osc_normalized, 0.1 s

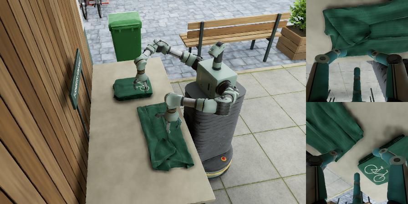R 541 -226 1005, 0 0 -100, 17 -99 0, 88, tips 0 -52 147, 45 26 147, -45 26 147. L 516 266 1020, 0 0 -100, 25 -97 0, 59, tips 0 38 146, 33 -19 147, -33 -19 147. Base. Camera 961 1182 2117, -26 -71 -65, -93 37 -4

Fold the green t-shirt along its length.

[0.005, 0.004, -0.011, 0.000, 0.000, -0.017, -0.22, 0.000, 0.000, 0.000, -0.006, 0.000, 0.006, 0.000, 0.000, 0.000, -0.008, -0.023, -0.001, 0.000, 0.000, 0.062, 0.17, 0.000, 0.000, 0.000, 0.000, 0.000, 0.000, 0.000, 0.000, 0.000, 0.000, 0.000, 0.000]
